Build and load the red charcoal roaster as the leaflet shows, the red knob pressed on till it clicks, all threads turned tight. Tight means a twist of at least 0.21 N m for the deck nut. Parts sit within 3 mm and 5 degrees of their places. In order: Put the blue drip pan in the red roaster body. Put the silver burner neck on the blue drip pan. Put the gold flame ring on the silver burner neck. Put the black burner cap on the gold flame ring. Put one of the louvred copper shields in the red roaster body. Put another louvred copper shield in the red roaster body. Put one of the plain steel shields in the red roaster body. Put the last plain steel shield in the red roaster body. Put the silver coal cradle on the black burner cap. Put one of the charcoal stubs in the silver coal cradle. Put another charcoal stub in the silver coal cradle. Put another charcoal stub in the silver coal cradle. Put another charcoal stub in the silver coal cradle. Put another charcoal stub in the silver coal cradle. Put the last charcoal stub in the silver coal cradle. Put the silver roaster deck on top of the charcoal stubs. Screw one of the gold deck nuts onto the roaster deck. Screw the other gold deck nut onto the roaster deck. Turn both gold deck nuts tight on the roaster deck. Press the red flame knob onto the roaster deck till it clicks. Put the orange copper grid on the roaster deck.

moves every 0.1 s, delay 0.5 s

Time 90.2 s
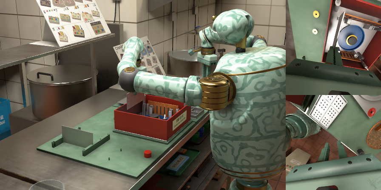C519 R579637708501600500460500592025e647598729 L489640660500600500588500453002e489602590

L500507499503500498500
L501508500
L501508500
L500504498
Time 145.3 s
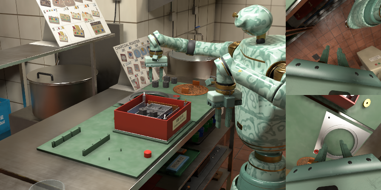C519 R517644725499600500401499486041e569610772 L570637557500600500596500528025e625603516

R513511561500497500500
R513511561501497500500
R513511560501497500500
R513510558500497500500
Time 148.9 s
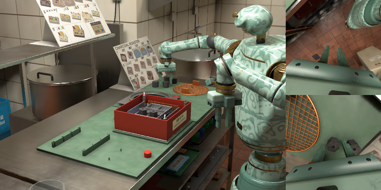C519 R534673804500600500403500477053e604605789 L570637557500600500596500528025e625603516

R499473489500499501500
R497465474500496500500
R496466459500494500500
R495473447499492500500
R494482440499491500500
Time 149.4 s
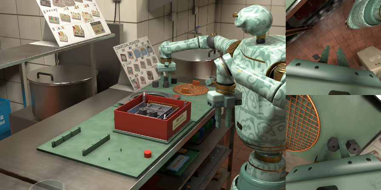C519 R534672804500600500403500477034e604605789 L570637557500600500596500528025e625603516

R494488436499490499500
R494490436500490499500
R493490436499490500500
R493491436499490500500e468514489
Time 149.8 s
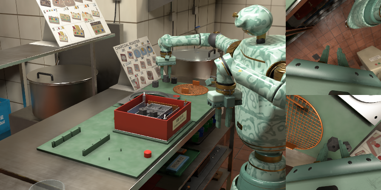C519 R533660795499600501404500473034e605602790 L570637557500600500596500528025e625603516

R494491436499490500500e465512486
R494490435500490500500e461511482
R494491436499491500500
R494491436499491500500
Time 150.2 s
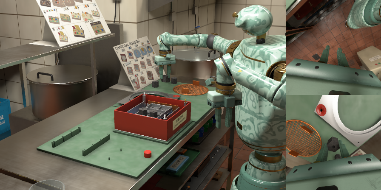C519 R530654770500600501408500460034e600605788 L570637557500600500596500528025e625603516

R494490437499490500500
R494490437500490500500
R494490437500490500500
R495491436499490500500
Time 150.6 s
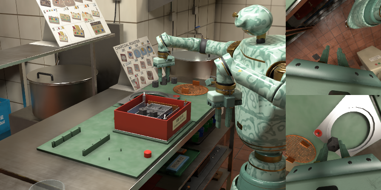C519 R528650743500600500415500448034e586611783 L570637557500600500596500528025e625603516

R495490437499490500500
R495490437499491500500
R494490437499491500500
R494491437499490500500
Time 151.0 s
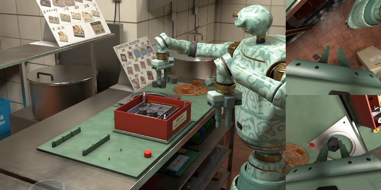C519 R525646717500600500423500436034e568612771 L570637557500600500596500528025e625603516

R494492437499490501500
R494496438499491501500
R494502441499491501500
R495511451499492500500
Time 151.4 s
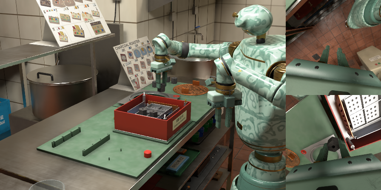C519 R522642691500600501433501426034e552609752 L570637557500600500596500528025e625603516

R497520466499495500500
R498522481499497500500
R499519492
R500512498
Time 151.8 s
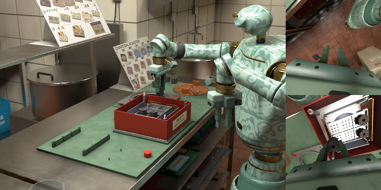C519 R519639665500600501443501418034e543606729 L570637557500600500596500528025e625603516

R500506501
hold
hold
hold
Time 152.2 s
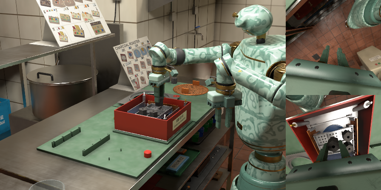C519 R518646649500600501451501413034e542611714 L570637557500600500596500528025e625603516

hold
hold
hold
hold
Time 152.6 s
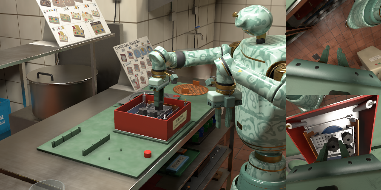C519 R517649648500600500451500413034e542614714 L570637557500600500596500528025e625603516

R501504502500500501500
R501510502
R501514502
R501514500
R501511500
R501506500
hold
R500501500
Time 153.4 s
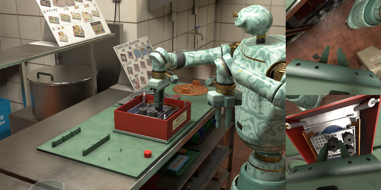C519 R518651649500600500451500413034e542615714 L570637557500600500596500528025e625603516

hold
hold
R500500500
hold
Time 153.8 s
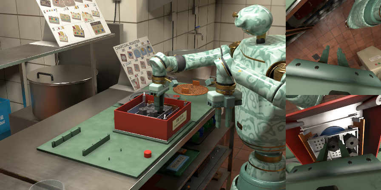C519 R518656649500600500451500413034e543619715 L570637557500600500596500528025e625603516

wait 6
R500500500500500500513
hold
R501499500
hold
R501497500
R500489501
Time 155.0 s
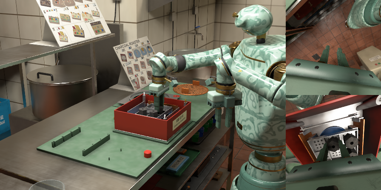C519 R518656649500600500451500413034e543619714 L570637557500600500596500528025e625603516

R500480504
R500472517
R500471532500501500500
R500482549500502500500
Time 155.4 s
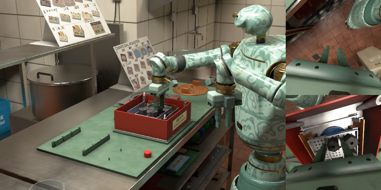C519 R518656649500600500451500413047e543619714 L570637557500600500596500528025e625603516

R500495559500503500500
R500502564e515507556
R500504565500502499500e519509553
R501506565501503499500e523508552
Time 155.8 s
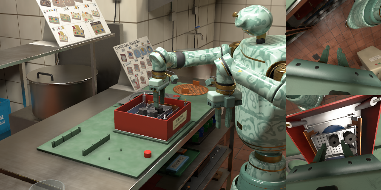C519 R518649651500600500451500413047e542613717 L570637557500600500596500528025e625603516

R500506564e526507549
R500505564501503500500
R500505564
R501505565500503499500
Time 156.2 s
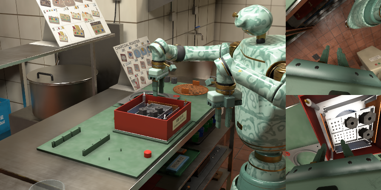C519 R518644674499600500448499414047e546611737 L570637557500600500596500528025e625603516

R500505564
R500505564501503500500
R500505563501503500500
R500505563
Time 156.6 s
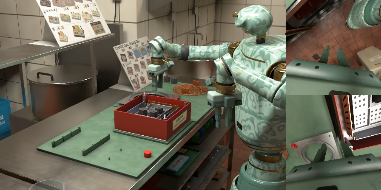C519 R518647700499600500445499416047e556614757 L570637557500600500596500528025e625603516

R500505563500502500500
R500504563501503500500
R501504563501503500500
R500505563501503500500
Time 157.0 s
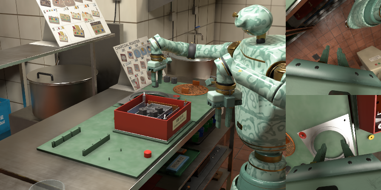C519 R518649726500600499442499418047e570615772 L570637557500600500596500528025e625603516

R500505563
R500505563500502500500
R500505562500503500500
R500507559
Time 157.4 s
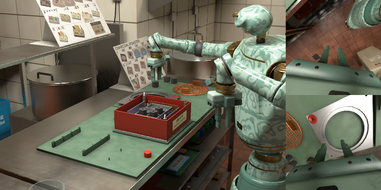C519 R518651753500600499439500420047e582613781 L570637557500600500596500528025e625603516

R500511553501502500500
R500516541
R500520528501501500500
R499518515501501501500
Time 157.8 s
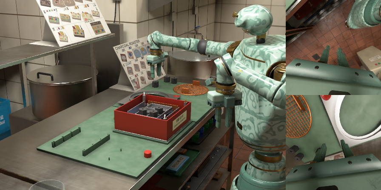C519 R518653779500600499437500422047e589612784 L570637557500600500596500528025e625603516

R499514505
hold
R500502499
hold
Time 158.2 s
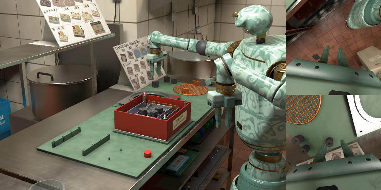C519 R518658801501600499434500425047e587613783 L570637557500600500596500528025e625603516

hold
hold
hold
hold
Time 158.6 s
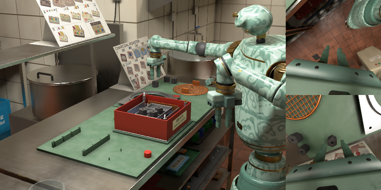C519 R518664805500600500434500425047e587615783 L570637557500600500596500528025e625603516

R500500499
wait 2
R500500500500501500506
R500503503500508500500
R501507506500514500500
R501513506500513500500
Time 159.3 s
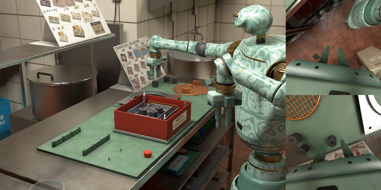C519 R518664805500600500434500425047e587615783 L570637557500600500596500528025e625603516

R501518503500508500500
R500517501
R500513501500501500500
hold
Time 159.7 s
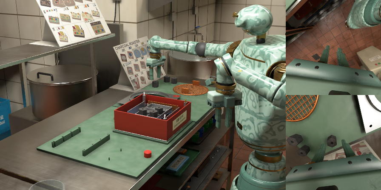C519 R518665805500600500428500430053e587615783 L570637557500600500596500528025e625603516

R500502500
hold
hold
R501499500500500500476
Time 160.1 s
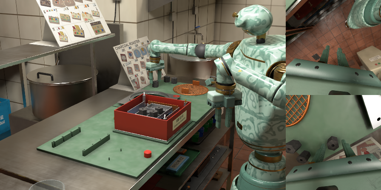C519 R518672807500600500422500438053e586617782 L570637557500600500596500528025e625603516

hold
hold
hold
R500498499
R500489499
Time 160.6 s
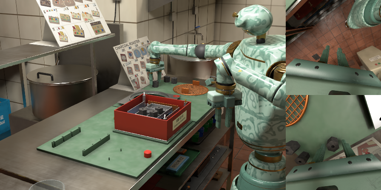C519 R518673807500600500422500438048e586618782 L570637557500600500596500528025e625603516

R500479496
R499468483500499500500
R498464467500498500500
R497467452500496500500
R497475444500495500500
R496483439500495500500
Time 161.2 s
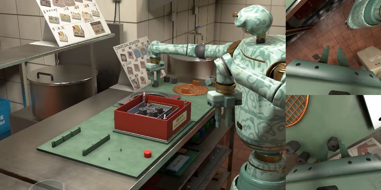C519 R518671807500600500422500438034e586617782 L570637557500600500596500528025e625603516

R496487437499496499500
R495488436499496499500
R495488436499495500500
R496489436499495500500
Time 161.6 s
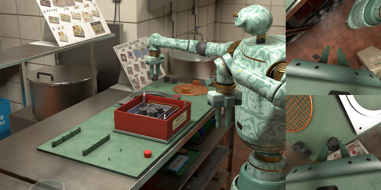C519 R517658795499600500424500436034e588613784 L570637557500600500596500528025e625603516

R496489436499495500500
R496488436499495500500
R496488436500495500500
R496488437500495500500
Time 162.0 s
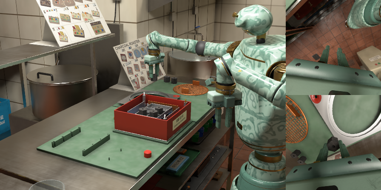C519 R515652769500600501428500431034e584613782 L570637557500600500596500528025e625603516

R496488438499496500500
R496488437499496500500e469487469
R496489437500495500500
R496488438500495500500
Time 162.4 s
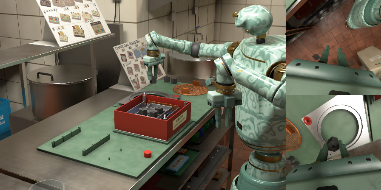C519 R513647743499600500433500426034e574614776 L570637557500600500596500528025e625603516

R496488438499495500500
R496488438499496500500
R496489437499496500500
R496491437499495500500
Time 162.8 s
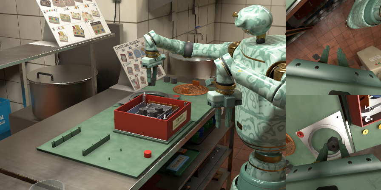C519 R511643717500600500438500422034e561611764 L570637557500600500596500528025e625603516

R496494438499495501500e485497446
R496504442500496501500e489506446
R497515449500496501500e493513452
R498526465
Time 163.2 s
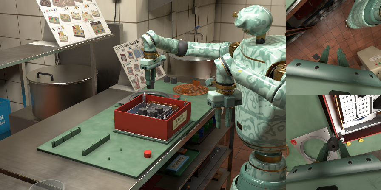C519 R509638691500600501443501418034e549605747 L570637557500600500596500528025e625603516

R498530480
R499525493499499500500
R500517499
R501508500
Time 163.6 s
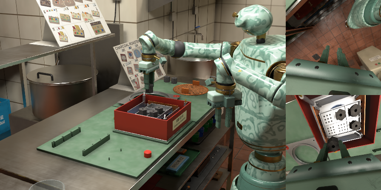C519 R507636666500600501449501414034e542603724 L570637557500600500596500528025e625603516

hold
hold
hold
hold
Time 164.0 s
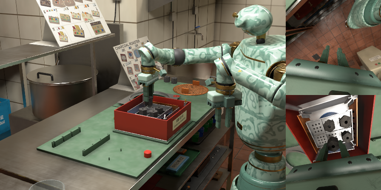C519 R506647655500600501451501413034e542611715 L570637557500600500596500528025e625603516

hold
R500499501
hold
hold
R501500501
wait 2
R500505501499500500500
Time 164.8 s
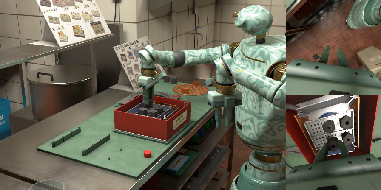C519 R506649655500600500451500413034e542613715 L570637557500600500596500528025e625603516

R500510501
R501514501499500499500
R501513500
R501511500
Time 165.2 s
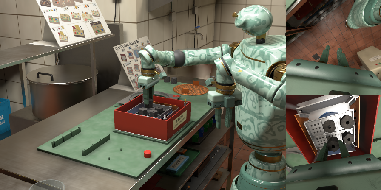C519 R506649655500600500451500413034e542613715 L570637557500600500596500528025e625603516

R500507500
hold
hold
hold
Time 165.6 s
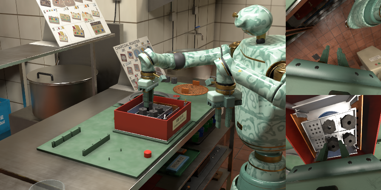C519 R506653656501600499451500413034e542616716 L570637557500600500596500528025e625603516

R500501501500500500510
R500501501500500500507
hold
R501499500
R501493500
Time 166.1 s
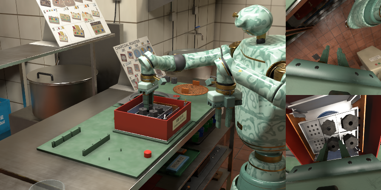C519 R506656655501600499451500413034e543618716 L570637557500600500596500528025e625603516

R501483500
R502474508500501501500
R506469523500502501500
R510476541500503500500
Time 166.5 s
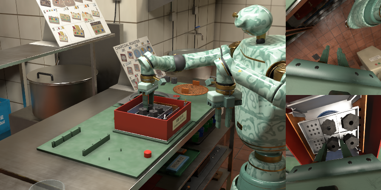C519 R506656656501600499451500413041e543618716 L570637557500600500596500528025e625603516

R513489554500504499500
R515500561500505499500e515503558
R516505563500505499500e520507557
R516507563501505499500
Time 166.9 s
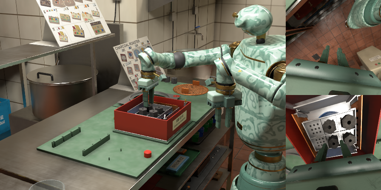C519 R506650657500600499451499413041e542614717 L570637557500600500596500528025e625603516

R516507564501505499500
R516506564500505499500
R516506563500505499500
R516506563501505500500
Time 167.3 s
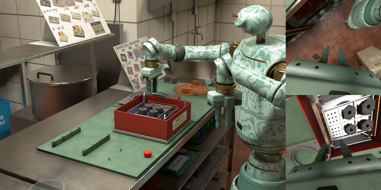C519 R511645677500600499446499416041e546610737 L570637557500600500596500528025e625603516

R516507563501505500500
R516506564501505499500
R516506564501505499500
R516506563500505500500
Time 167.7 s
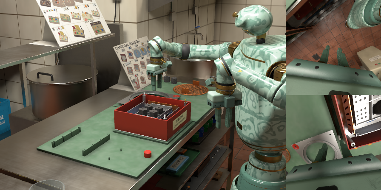C519 R517647702500600499440499420041e558612760 L570637557500600500596500528025e625603516

R516506562500505500500
R516506562501505500500
R515506562501505500500
R515506562501505500500
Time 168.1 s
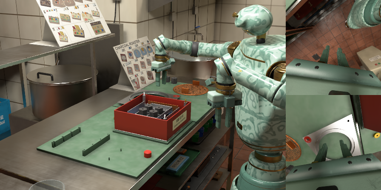C519 R524650728500600499435499424041e575612777 L570637557500600500596500528025e625603516

R516505563500505500500
R516505562500505500500
R516505562501505500500
R515506562501505500500
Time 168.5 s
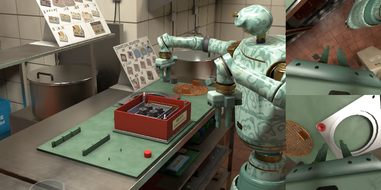C519 R531653754500600499430499429041e595607787 L570637557500600500596500528025e625603516

R515506562501505500500
R515506561501505500500
R515506558501505500500
R513507551500504500500
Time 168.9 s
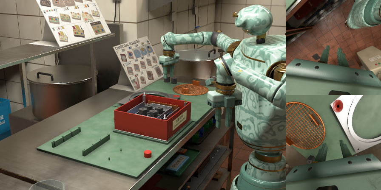C519 R537655780500600499424499435041e609600790 L570637557500600500596500528025e625603516

R510508542500503500500
R506510528501502500500
R503512514
R501510504
